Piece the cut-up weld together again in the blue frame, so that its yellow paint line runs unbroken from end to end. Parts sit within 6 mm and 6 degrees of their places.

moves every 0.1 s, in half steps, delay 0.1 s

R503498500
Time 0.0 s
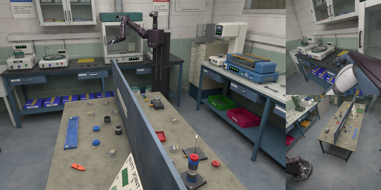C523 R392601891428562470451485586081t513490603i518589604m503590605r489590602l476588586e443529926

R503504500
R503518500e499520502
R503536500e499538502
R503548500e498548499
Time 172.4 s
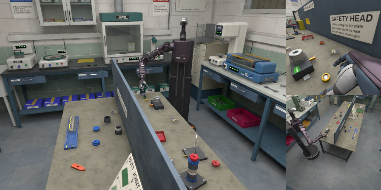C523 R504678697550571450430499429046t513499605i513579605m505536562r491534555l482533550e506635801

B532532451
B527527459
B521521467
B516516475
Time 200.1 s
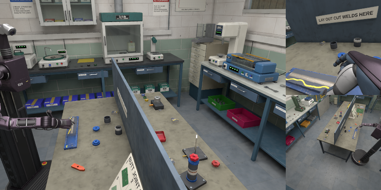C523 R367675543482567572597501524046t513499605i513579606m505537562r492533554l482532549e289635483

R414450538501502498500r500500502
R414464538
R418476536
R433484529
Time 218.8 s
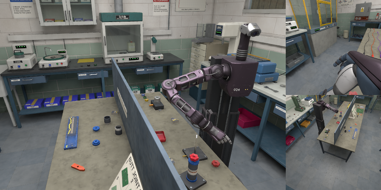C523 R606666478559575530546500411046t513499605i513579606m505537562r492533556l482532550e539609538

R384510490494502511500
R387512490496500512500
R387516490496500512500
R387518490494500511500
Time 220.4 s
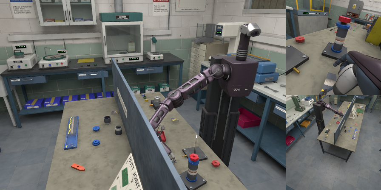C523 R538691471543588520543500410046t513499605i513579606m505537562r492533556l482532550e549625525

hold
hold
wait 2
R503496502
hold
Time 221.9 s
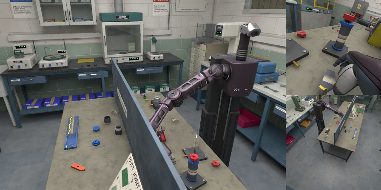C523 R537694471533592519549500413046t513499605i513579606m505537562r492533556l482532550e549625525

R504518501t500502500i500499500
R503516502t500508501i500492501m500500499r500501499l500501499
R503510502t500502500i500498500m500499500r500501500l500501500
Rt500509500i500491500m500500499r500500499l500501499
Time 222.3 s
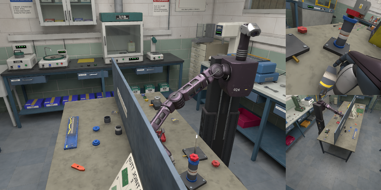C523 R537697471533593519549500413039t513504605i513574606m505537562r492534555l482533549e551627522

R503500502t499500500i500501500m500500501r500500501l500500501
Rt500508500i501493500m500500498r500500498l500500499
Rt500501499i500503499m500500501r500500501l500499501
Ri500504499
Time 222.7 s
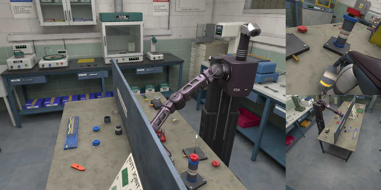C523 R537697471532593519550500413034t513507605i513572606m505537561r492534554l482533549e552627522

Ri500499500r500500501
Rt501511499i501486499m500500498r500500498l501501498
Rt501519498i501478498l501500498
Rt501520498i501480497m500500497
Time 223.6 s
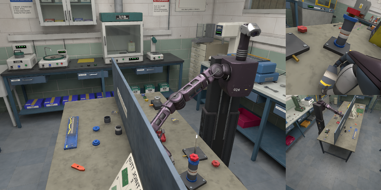C523 R537697471532593519550500413031t513509604i513570605m505537557r492534551l483533546e552627522

Rm500500498r500500498l500500498
hold
R510492503m500500498r499500498l500500498
R527482508
R534468511m500501498r500501498l500501499
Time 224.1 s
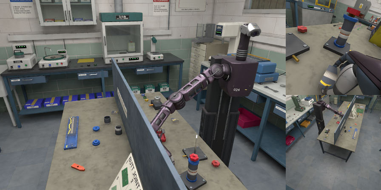C523 R537697471532593519549501413031t513509604i513570605m505537554r492534549l483533544e549626527

R527450508
R514438498
R509424484500504500500
R512422474500508500500r499501499l500501500
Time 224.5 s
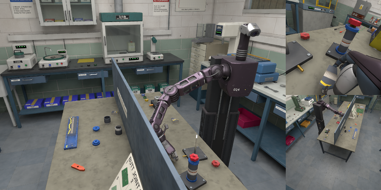C523 R542687472532593519549501413032t513509604i513570605m505538553r492535548l482534543e542617535

R513434462498510499500
R514456458498510499500
R513482462498510499500
R511498473
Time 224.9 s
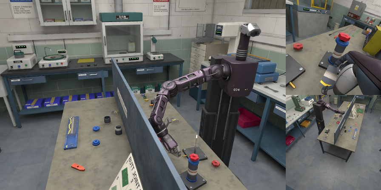C523 R544676464534593516543500410032t513509604i513570605m505538553r491535547l482535543e542614534

R507504488500504500500
hold
hold
hold
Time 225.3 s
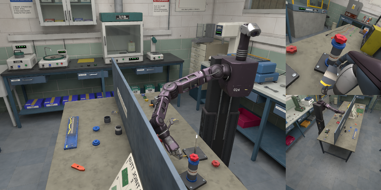C523 R545677461534593515541500409032t513509604i513570605m505538553r491535547l482535543e542615533

hold
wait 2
R500498503
hold
hold
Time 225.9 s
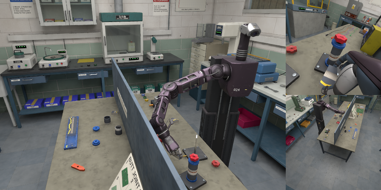C523 R545677462534593515541500409032t513509604i513570605m505538553r491535547l482535543e542615533

hold
B498500499
B491498495
B479495489
B467492483
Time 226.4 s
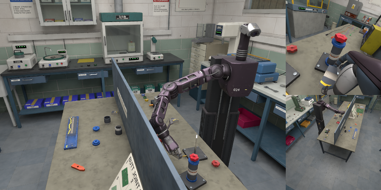C523 R543677464534593515540500408032t513509604i513570605m505538553r491535547l482535543e541615538

B456490477
B447489472
B441488469
B437487467
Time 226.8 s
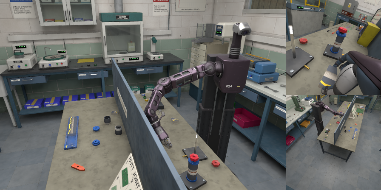C523 R531677493535593513534500406032t513509604i513570605m505538553r491535547l482535543e533615569

B436486467
B439487468
B443488470
B449489473
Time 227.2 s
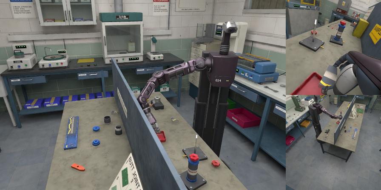C523 R518677533536593509524500403032t513509604i513570605m505538553r491535547l482535543e528615607

B458491478
B469493483
B482496490
B492498496
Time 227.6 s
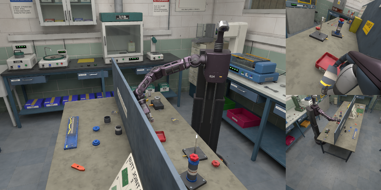C523 R512676558537593506518499402032t513509604i513570605m505538553r491535547l482535543e527615627

B492498499
B485494499
B473490498
B462486497
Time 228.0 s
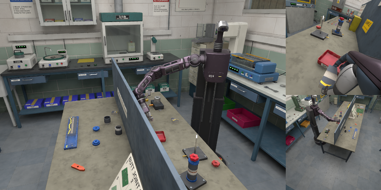C523 R511677562537593507518501402032t513509604i513570605m505538553r491535547l482535543e526615635

B452483496
B445480495
B441479495
B439478495
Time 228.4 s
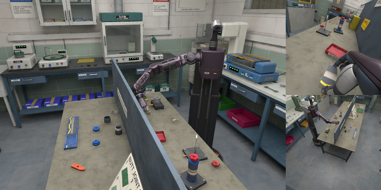C523 R507677587537593506516500401032t513509604i513570605m505538553r491535547l482535543e522615660

B438478495
B438478495
B441479495
B449481495
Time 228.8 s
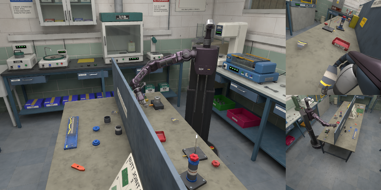C523 R503677617537593506515500401032t513509604i513570605m505538553r491535547l482535543e519615690

B456484496
B464488497
B474491498
B485494499
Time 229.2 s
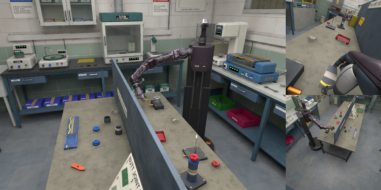C523 R500677639537593505514500401032t513509604i513570605m505538553r491535547l482535543e518615708

B494497500
B494496500
B488490500
B480483500
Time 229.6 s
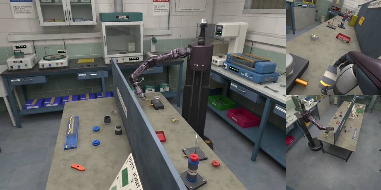C523 R499677641537593505514500401032t513509604i513570605m505538553r491535547l482535543e516615712

B471477500
B464472500
B459468500
B455464500
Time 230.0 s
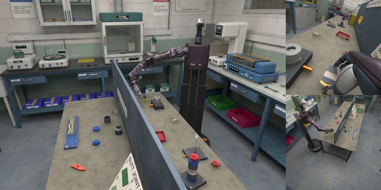C523 R492677658537593505514500401032t513509604i513570605m505538553r491535547l482535543e509615729

B451461500
B448458500
B446457500
B445456500
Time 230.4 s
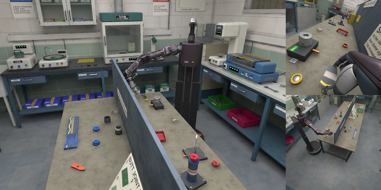C523 R481677682537593505514500401032t513509604i513570605m505538553r491535547l482535543e497615755

B446458500
B449460500
B451461500
B456464500
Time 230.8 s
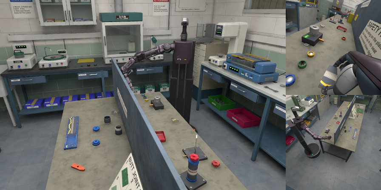C523 R469677709537593505514500401032t513509604i513570605m505538553r491535547l482535543e486615781

B460468500
B466473500
B472478500
B479484500
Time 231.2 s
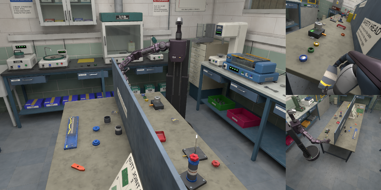C523 R460677729537593505514500401032t513509604i513570605m505538553r491535547l482535543e478615799

B488490500
B495495500
B499494500
B499487501
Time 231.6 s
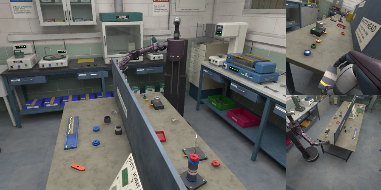C523 R458677734537593505514500401032t513509604i513570605m505538553r491535547l482535543e475615803

B499475501
B498466502
B497457502
B497452502
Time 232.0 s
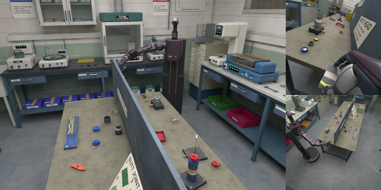C523 R448677737537593505514500401032t513509604i513570605m505538553r491535547l482535543e463615806

B497448502
B497448503
B497450503
B497453502
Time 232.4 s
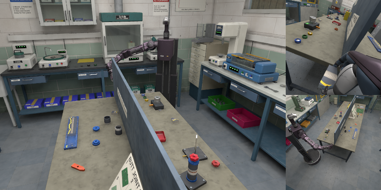C523 R427677742537593505515500401032t513509604i513570605m505538553r491535547l482535543e441615812

B497457502
B498464502
B498473501
B499483500
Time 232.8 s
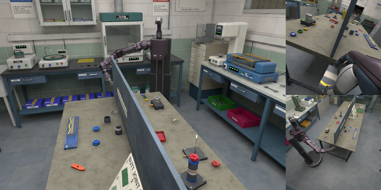C523 R410677747537593506515500401032t513509604i513570605m505538553r491535547l482535543e426615816

hold
B500498501
B501496502
B502492502
